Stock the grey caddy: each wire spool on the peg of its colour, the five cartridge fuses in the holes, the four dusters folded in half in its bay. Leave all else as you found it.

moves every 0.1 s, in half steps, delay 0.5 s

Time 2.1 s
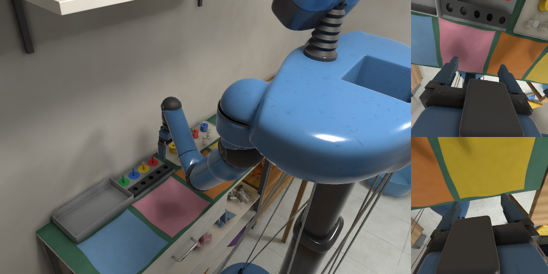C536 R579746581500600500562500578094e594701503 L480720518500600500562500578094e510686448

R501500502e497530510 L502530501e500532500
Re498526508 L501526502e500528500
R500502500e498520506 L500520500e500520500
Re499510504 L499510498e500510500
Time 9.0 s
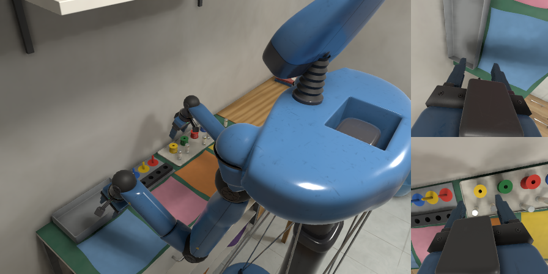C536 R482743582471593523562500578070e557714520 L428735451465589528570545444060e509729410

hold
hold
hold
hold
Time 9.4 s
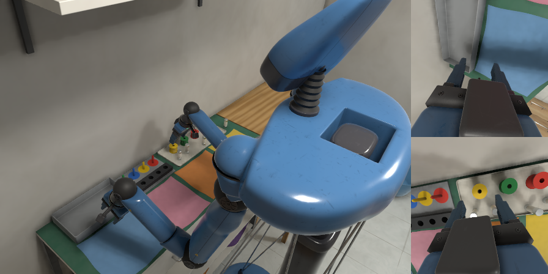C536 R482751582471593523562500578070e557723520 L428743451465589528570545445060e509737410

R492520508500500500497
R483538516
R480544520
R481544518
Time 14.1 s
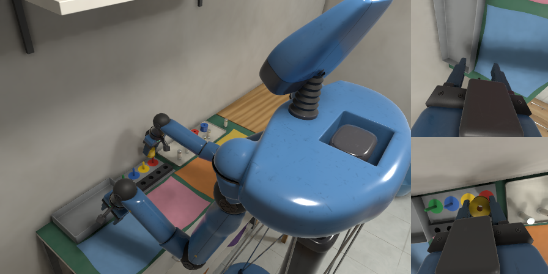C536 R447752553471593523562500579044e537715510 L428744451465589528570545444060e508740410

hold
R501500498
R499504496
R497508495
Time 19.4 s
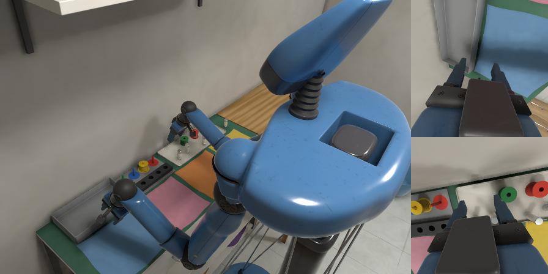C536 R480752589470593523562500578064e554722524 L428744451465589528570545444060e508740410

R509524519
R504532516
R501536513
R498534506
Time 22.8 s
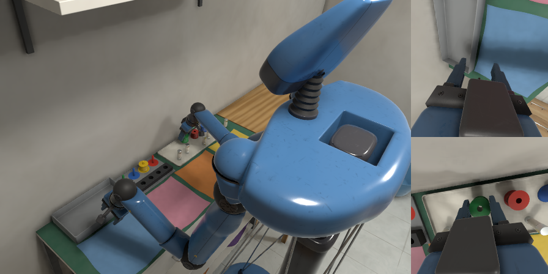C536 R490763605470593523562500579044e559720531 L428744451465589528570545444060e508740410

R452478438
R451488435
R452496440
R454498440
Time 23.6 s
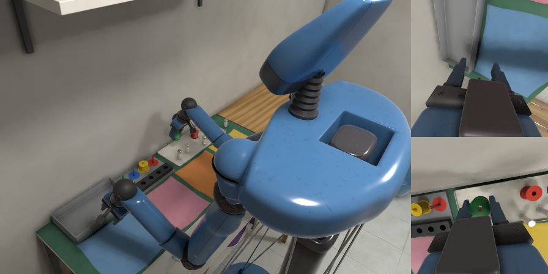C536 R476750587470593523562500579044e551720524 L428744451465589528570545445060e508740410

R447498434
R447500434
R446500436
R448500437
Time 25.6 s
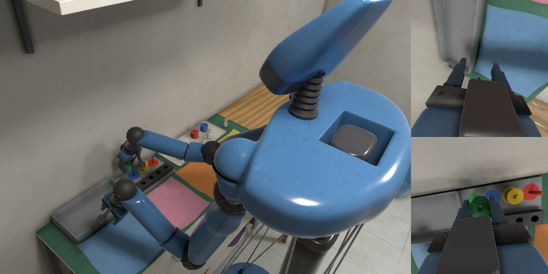C536 R426752527471593523562500579044e523701499 L428744451465589528570545444060e508740410

hold
R499502502
R499504502
R498504501
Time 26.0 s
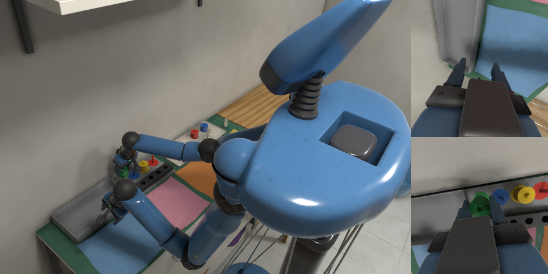C536 R423754523470593523562500579044e520697497 L428744451465589528570545444060e508740410

R500506500
R500508500
R500510500
R500510500
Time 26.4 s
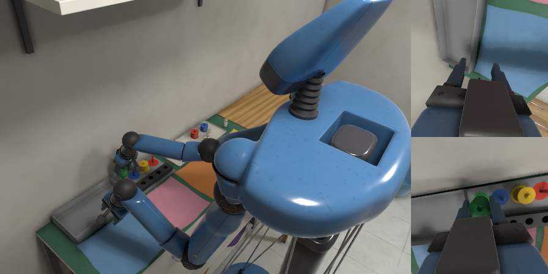C536 R423754523470593523562500579044e520697497 L428744451465589528570545444060e508740410

R502512501
R500512500
R500514500
R501516498
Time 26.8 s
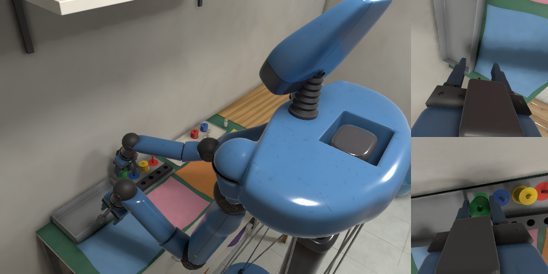C536 R423756524470593523562500579044e519696497 L428744451465589528570545444060e508740410

R501518498
R502520501
R502520501
R500518500
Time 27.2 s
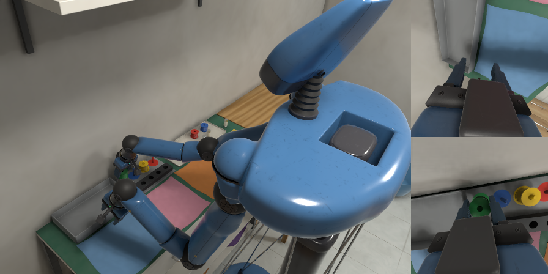C536 R423759524470593523562500579044e519695497 L428744451465589528570545444060e508740410

R500514500
R501512498
R500508500
R500506500
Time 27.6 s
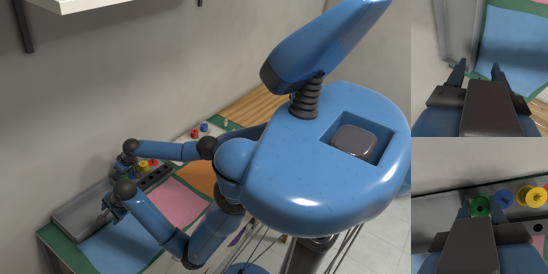C536 R423764524470593523562500579044e518694498 L428744451465589528570545444060e508740410

hold
hold
hold
R500500500
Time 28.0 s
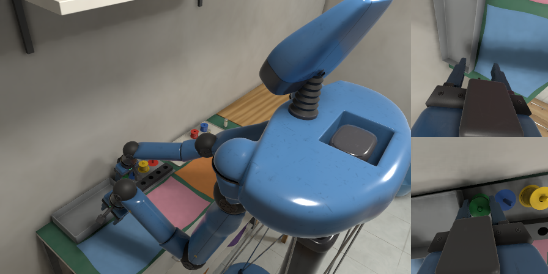C536 R423767524470593523562500579044e516690498 L428744451465589528570545444060e508740410

R500500500500500500510
hold
hold
hold
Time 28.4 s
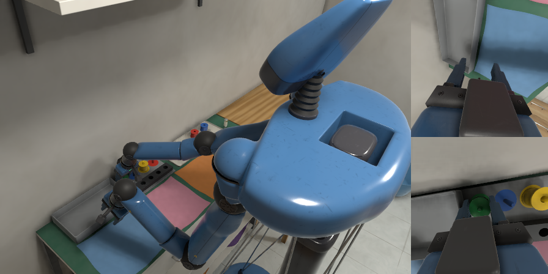C536 R423768524470593523562500579044e515689498 L428744451465589528570545444060e508740410

hold
hold
hold
hold
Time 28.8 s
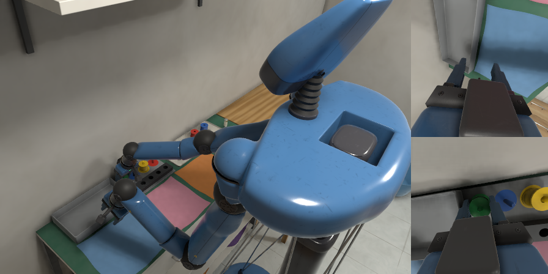C536 R423768524470593523562500579045e515688498 L428744451465589528570545444060e508740410

R501482498
R503462497
R507454496
R509452496500500500505
R523456508
R537462524500500500510
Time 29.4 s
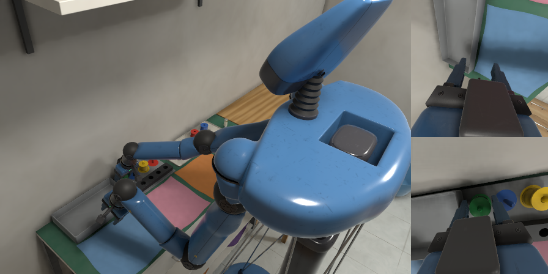C536 R423767524471593523562500579054e515688498 L428744451465589528570545444060e508740410

R551472542
R558478554
R557488560501502498500
R550498561
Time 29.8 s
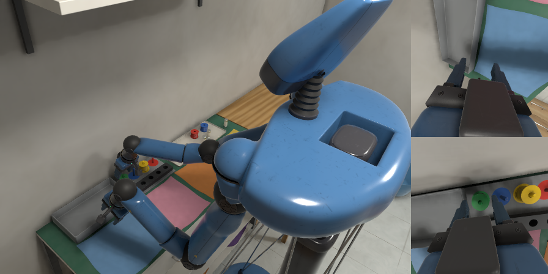C536 R425756523470593523562500579054e522701497 L428744451465589528570545445060e508740410

R548502562
R551500565
R552500569
R554500570
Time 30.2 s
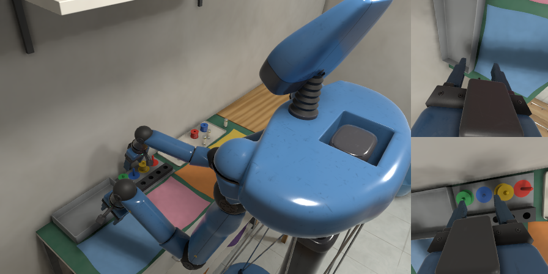C536 R437751534470593523562500579064e531712502 L428744451465589528570545444060e508740410

R556500570
R557500573
R557502573
R557502573
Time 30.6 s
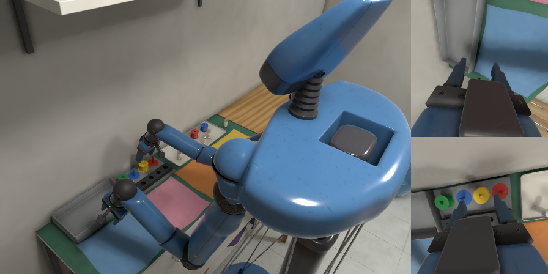C536 R447751547471593523562500578064e536716506 L428744451465589528570545445060e508740410

R557500573
R557500575
R557500573
R556502570
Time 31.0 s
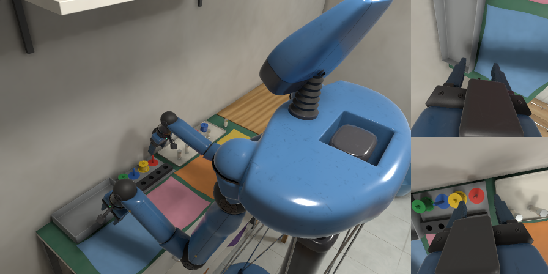C536 R461751565471593523562500578064e545720514 L428744451465589528570545445060e508740410

R554502570
R553500568
R551500565500500500500
R550502563
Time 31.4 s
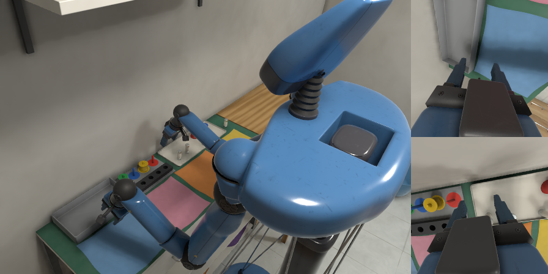C536 R472752579471593523562500578064e550722519 L428744451465589528570545444060e508740410

R546502560
R544500555
R541502550
R537502547
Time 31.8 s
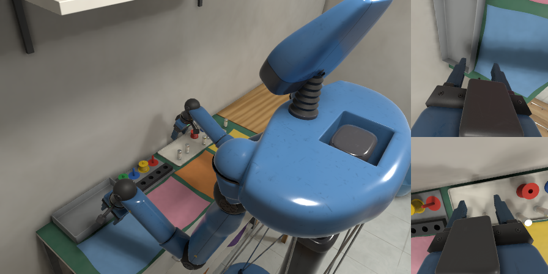C536 R484752594471593523562500578064e555721526 L428744451465589528570545444060e508740410

R533502542
R528502534
R523504529
R518504525
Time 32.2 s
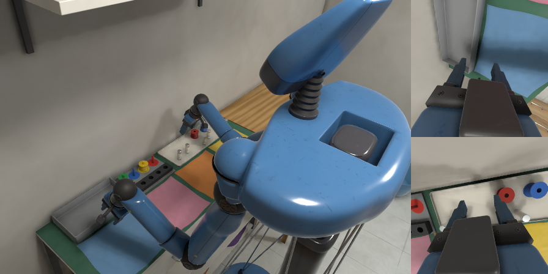C536 R494753607470593523562500578064e559719532 L428744451465589528570545444060e508740410

R513512520
R508522517
R504530516
R501536513
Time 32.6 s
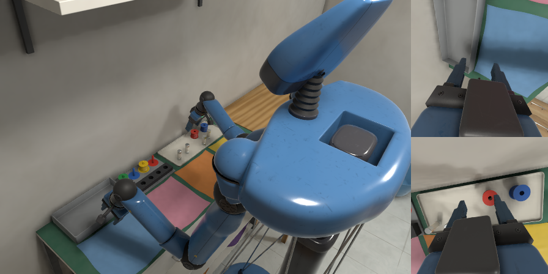C536 R502754617470593523562500579064e562717538 L428744451465589528570545444060e508740410

R500536506
R499530502
R498528501
R498526501
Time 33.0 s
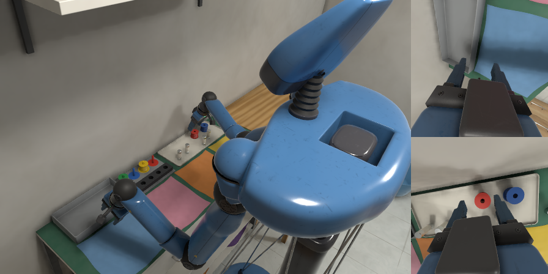C536 R504757620471593523562500578064e563716540 L428744451465589528570545444060e508740410

R498520499
R500514500
R500508500
hold
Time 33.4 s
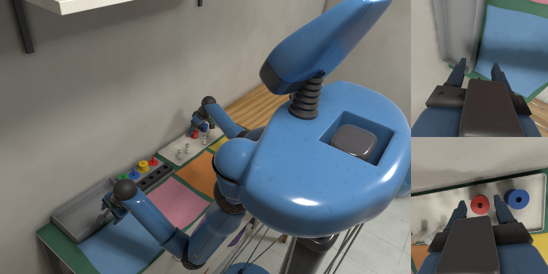C536 R504765622471593523562500578064e563715540 L428744451465589528570545444060e508740410

hold
R500498500500500500493
hold
hold
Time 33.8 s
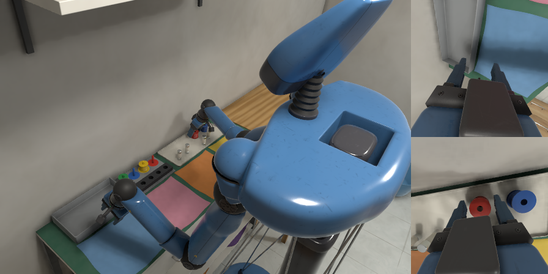C536 R503769622471593523562500578064e563715540 L428744451465589528570545444060e508740410

hold
R500500500500500500493
hold
R500498500500500500493
hold
R500500500500500500493
hold
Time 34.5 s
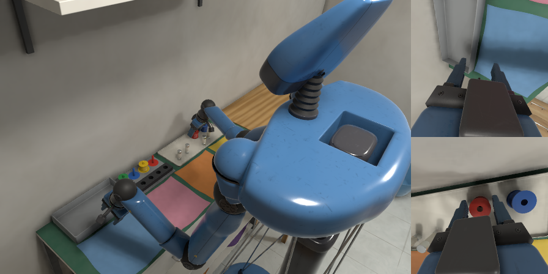C536 R503769622471593523562500578057e563715541 L428744451465589528570545444060e508740410

R501500498
hold
hold
R500486500
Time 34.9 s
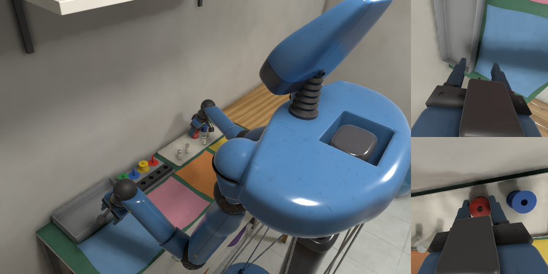C536 R503769622471593523562500578045e563715541 L428744451465589528570545444060e508740410

R502472501
R502460501
R500456500
R500456500
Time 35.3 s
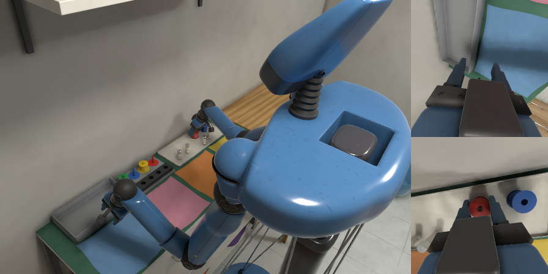C536 R503769622471593523562500578044e563715540 L428744451465589528570545444060e508740410

R497458497
R486460484
R474462466
R462468449
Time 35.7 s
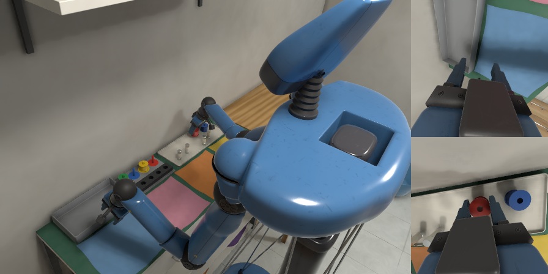C536 R503764622471593523562500578044e563715541 L428744451465589528570545444060e508740410

R452476438
R451488435
R452496438
R452500440
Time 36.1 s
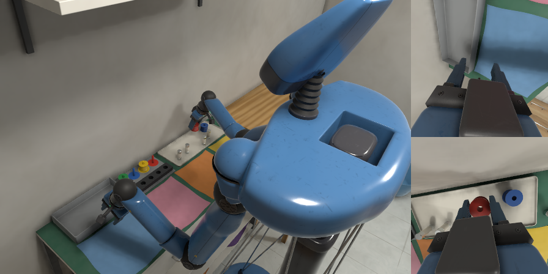C536 R501754619471593523562500578044e561715540 L428744451465589528570545444060e508740410

R450500439
R448500439
R446500438
R446500436
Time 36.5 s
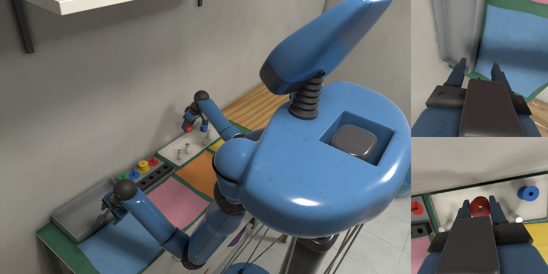C536 R492750608471593523562500578044e558717534 L428744451465589528570545445060e508740410

R448500439
R450500439
R449500441
R452500446
